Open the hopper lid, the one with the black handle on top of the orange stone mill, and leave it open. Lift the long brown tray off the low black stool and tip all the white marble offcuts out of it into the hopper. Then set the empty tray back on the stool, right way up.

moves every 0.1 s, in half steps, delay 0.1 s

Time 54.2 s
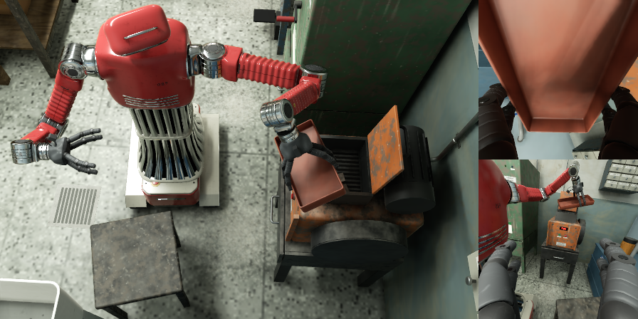C565 R384853424600507504505483402126t518426647i518574647m482574647r482426647e321905480 L555824388542579456590466526126t518578642i518425643m482426646r482577644e567821471

L392544505515512533500e487502469
L390544507515512533500e487506469
L388546507515510531500e487508469
L388546507515510529500e485506467
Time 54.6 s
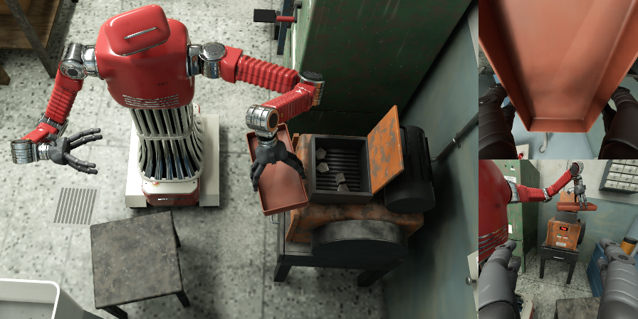C565 R384853424600507504505483402126t518426647i518574647m482574647r482426647e321905480 L531834389519591463598486516126t518578642i518425643m482426646r482577644e564822464

L386544501512508523500e478510456
L387542495508504515500e471510447
L388542487503500508500
L392542480502498504500
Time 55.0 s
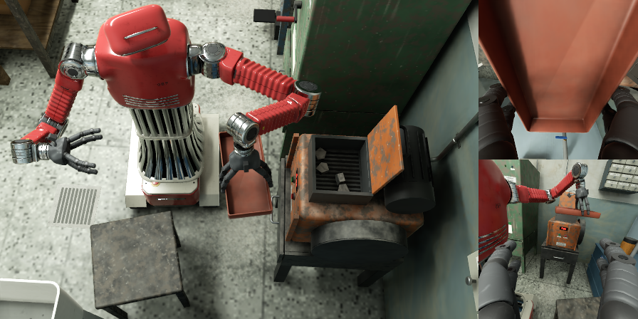C565 R384853424600507504505483402126t518426647i518574647m482574647r482426647e321905481 L506844388504595469599499511126t518578642i518425643m482426646r482577644e558824453

L391546474
L391550470500498500500
L394552468
L396554468e434518438
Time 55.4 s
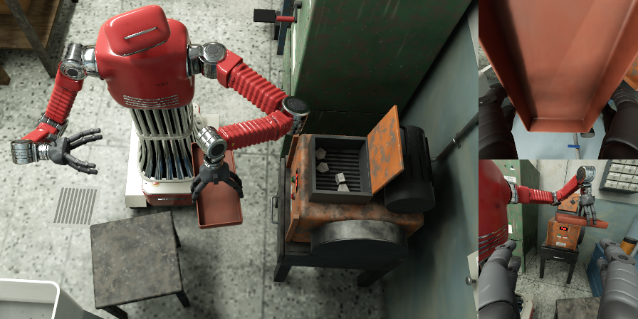C565 R385853424600507504505483402126t518426647i518574647m482574647r482426647e321905480 L482855382504595470599500513126t518578642i518425643m482426646r482577644e545827437

L398554468500498502500i500524507r500453508e428518443
L398556466e422522445
L400556466498498500500e421526451
L402560467e417528456
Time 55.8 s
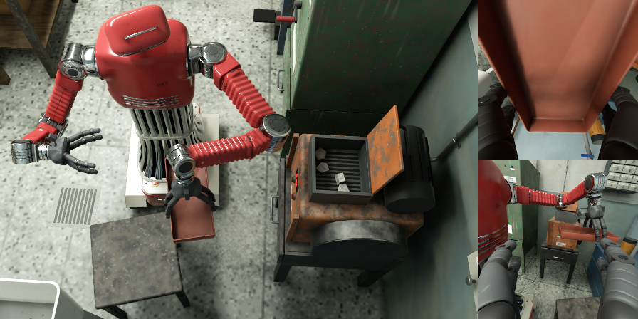C565 R384853424600507504505483402126t518426647i518574647m482574647r482426647e321905481 L461868375504595470599500514126t518578642i518425643m482426646r482577644e528832425

L402560465e416528462
L404562465e412528466
L404564465500498502500
L408566465
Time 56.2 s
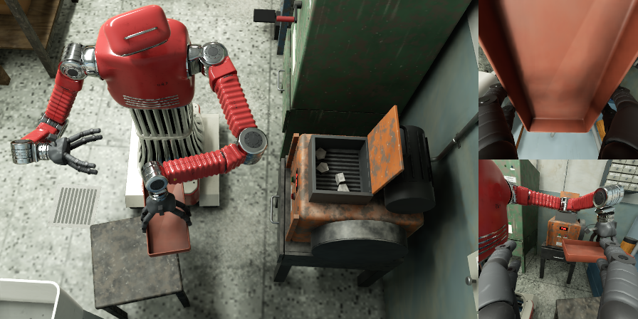C565 R384853424600507504505483402126t518426647i518574647m482574647r482426647e321905480 L440882367505595470599500515126t518578642i518425643m482426646r482577644e508838417

L408568465498498500500
L412570466
L412574466
L418578468500498500500
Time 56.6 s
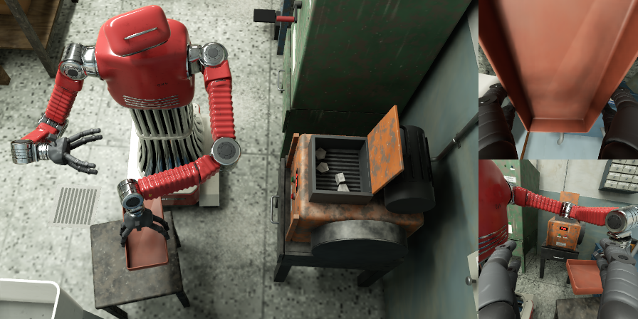C565 R384853424600507504505483402126t518426647i518574647m482574647r482426647e321905480 L420898359505595470599500516126t518578642i518425643m482426646r482577644e487845415

L425584471
L435584474498498502500
L456576482498498502500
L479558490e455520516
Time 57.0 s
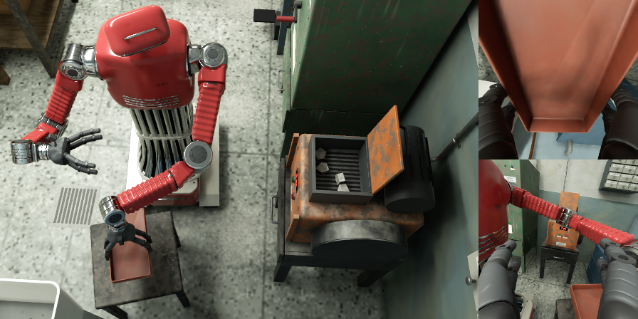C565 R384853424600507504505483402126t518426647i518574647m482574647r482426647e321905480 L404916353506595470598500518126t518578642i518425643m482426646r482577644e466853419

L493528495
L500506498
hold
hold
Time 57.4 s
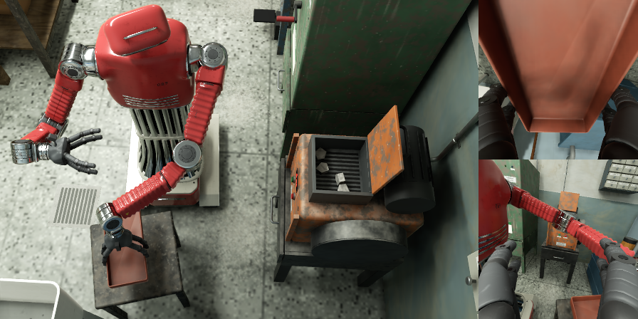C565 R384853424600507504505483402126t518426647i518574647m482574647r482426647e321905481 L403922352506595470598500519126t518578642i518425643m482426646r482577644e463854420

hold
Lt501485505i499524506r499452507
R500502502 L500500502e500512500
R500514502e500518498 L500514502e502538502
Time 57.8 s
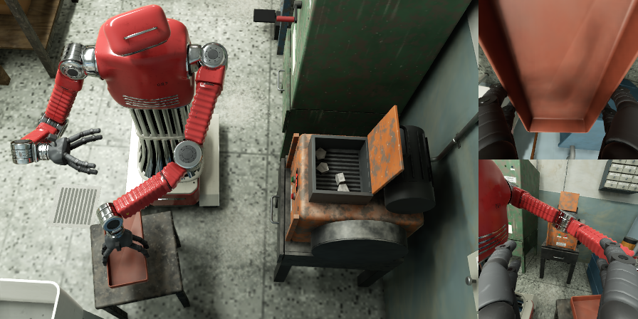C565 R384853424600507504505483402126t518426647i518574647m482574647r482426647e321905481 L403923352505595470598500519126t519578642i518425643m482426646r482577644e464855420

R500530500502500500500e500534498 L500534504502500500500e502566500
R500544498e502546500 L500548502e502578500
R500552500e504550504 L500554502e500582502
R500548502e502548504 L500546502e502574498
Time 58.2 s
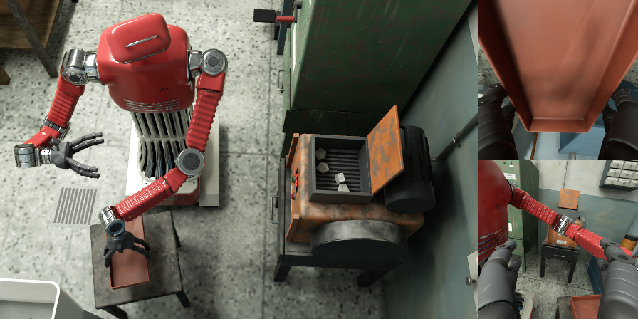C565 R384863423600507504505484401126t518426647i518574647m482574647r482426647e322914481 L403933352505595471598500519126t519578642i518425643m482426645r482577644e464870420

R500542502e500546500 L500540502e504566496
R500536502e500544496 L500532500e505560493
R500536504e499546494 L500536502e504564496
R500536502e501546494 L500534500e502566496
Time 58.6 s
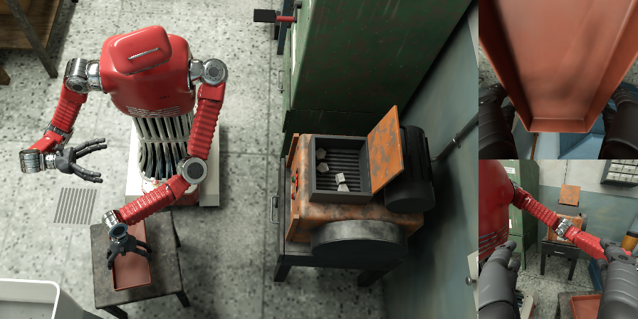C565 R384872423600507504505484401126t518426647i518574647m482574647r482426647e322924481 L403942352505595471598500519126t519578642i518425643m482426645r482577644e465884419

R500536504e501546494 L500534502e502568498
R500526504e499544488 L500522500e502564496
R500510504498500500500e498530484 L500504498498498500500e498546498
hold
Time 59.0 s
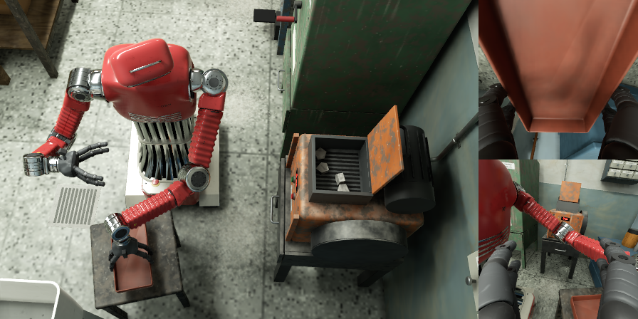C565 R384878424600507504505484401126t518426647i518574647m482574647r482426647e321932478 L403948352506595470598500519126t519578642i518425643m482426646r482577644e466897418

L498490502
R500498502
hold
L500500502
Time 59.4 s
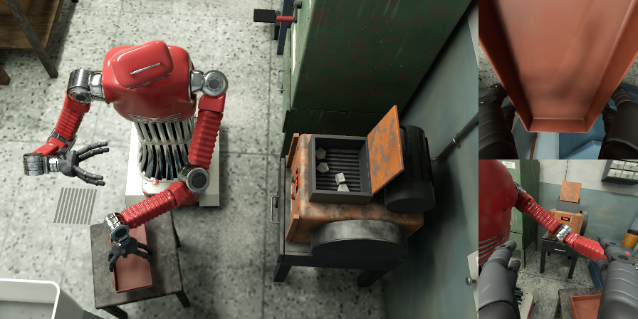C565 R384878424600507504505484401126t518426647i518574647m482574647r482426647e322932478 L403947352506595470598500519126t519578642i518425643m482426646r482577644e465897419

L500510502
L500526502
L500542502500502500500
L500548502
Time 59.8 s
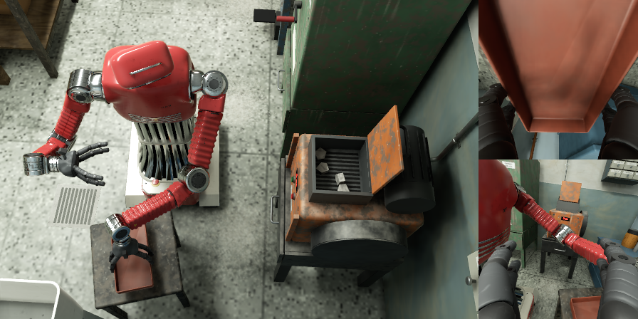C565 R384878424600507504505484401126t518426647i518574647m482574647r482426647e322932478 L403953352505595470598500519126t519578642i518425643m482426645r482577644e465899420

L500548500
L500548500
L500542502
L500528502t499487505i500520506m500548506r500457508
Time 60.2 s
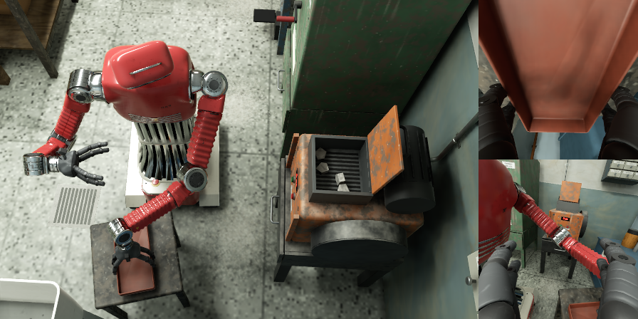C565 R384878424600507504505484401126t518426647i518574647m482574647r482426647e322932478 L403964352506595470598500519126t519578642i518425643m482426645r482577644e463902422

L500514502t500494503i500509504m500521506r500481507
L500504502500500498500t501500500i500500501m500500501r500500501
Lt501500500r500501500
Li500501501m500500501r500499500
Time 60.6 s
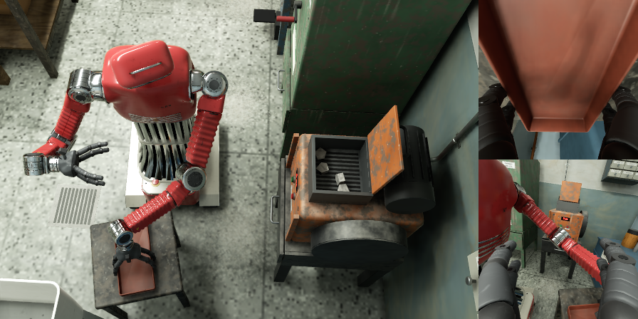C565 R384878424600507504505484401126t518426647i518574647m482574647r482426647e322932478 L403965352506595469598500518126t519581641i518421642m482423645r482581643e462902423

Lt500500501i500501501m500501501r500499500
Lt500501501i500501501m500501500r500500499
Lt500504498i500498500m500497498r500504496
Lt499504497i500493497m500494495r500510492
Lt499506496i500491495m500490493r500514490
Lt499504498i500492495m500493495r500511494
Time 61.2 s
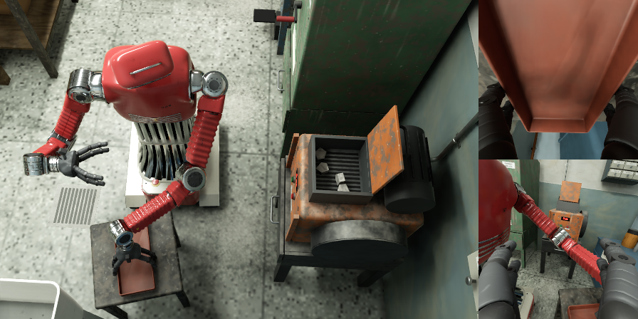C565 R384878424600507504505484401126t518426647i518574647m482574647r482426647e322933478 L403966352506595470598500518126t519585639i518416641m482419642r482586638e462903423

Lt500501500i500497498r500505498
Li500501500r500501500
Lt500498501r500497501
Li500502501r500497502
Lr500497502
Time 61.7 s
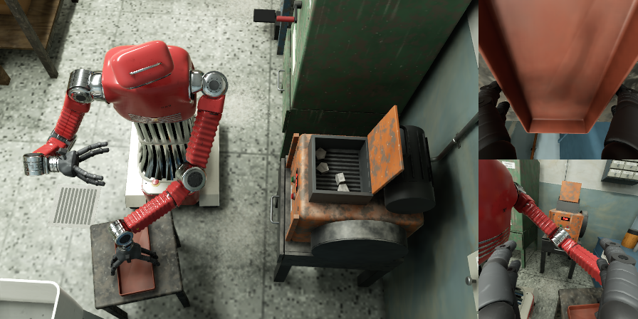C565 R384878424600507504505484401126t518426647i518574647m482574647r482426647e322932478 L403966352506595470598500519126t518587638i518413638m482413638r482591636e462903423

Lr500497502
Lt500502499i500498499m500498499r500499501
L500486500t500506496i500494496m500494496r500504498
L500472500t500509493i500491494m500491494r500509495
L500452500t500511491i500488492m500488492r500512493
L500438500t500509492i500489493m500489493
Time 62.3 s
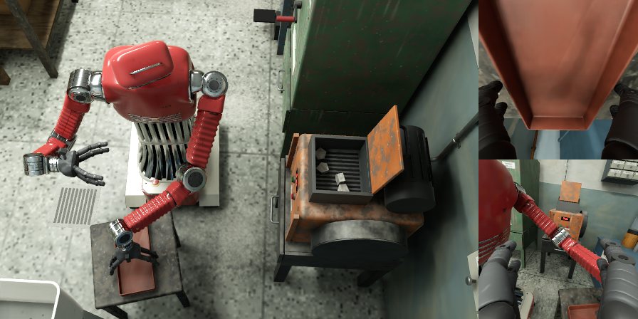C565 R384878424600507504505484401126t518426647i518574647m482574647r482426647e322932478 L403962352506595470598500519126t518594634i518407635m482407634r482596633e463901422

L500426500
L502422502r500500499
L500432502
L500450500
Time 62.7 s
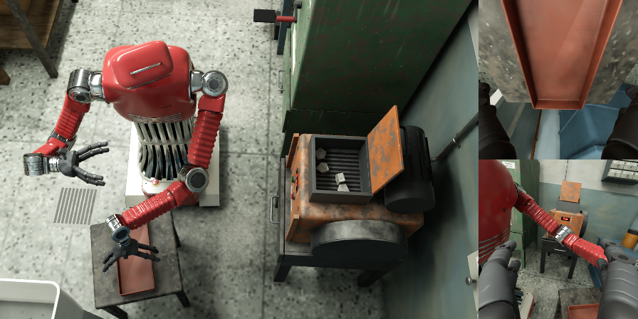C565 R384878424600507504505484401126t518426647i518574647m482574647r482426647e322932478 L403947352506595469598500518126t518601627i518398629m482398628r482602629e465897419

L500470500
hold
hold
hold
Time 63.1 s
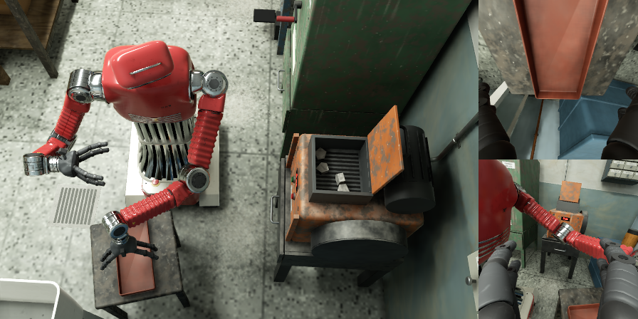C565 R384878424600507504505484401126t518426647i518574647m482574647r482426647e322932478 L403942352506595470598500519126t518601627i518397629m482397628r482601629e465896418

hold
hold
hold
hold
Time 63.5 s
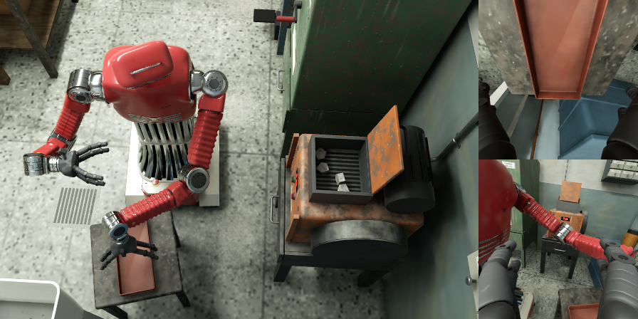C565 R384878424600507504505484401126t518426647i518574647m482574647r482426647e322932478 L403942352506595470598500519126t518601627i518397629m482397628r482601629e465896418

hold
hold
hold
hold
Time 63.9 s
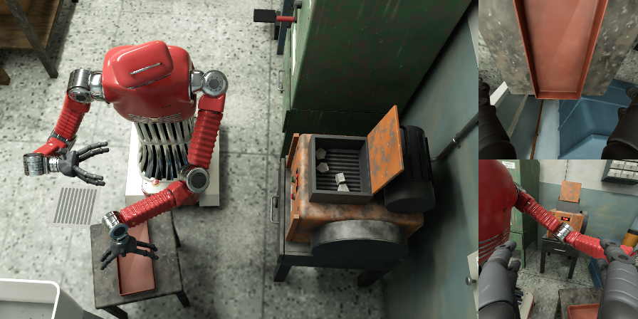C565 R384878424600507504505484401126t518426647i518574647m482574647r482426647e322932478 L403942352506595470598500519126t518601627i518397629m482397628r482601629e465896418

done
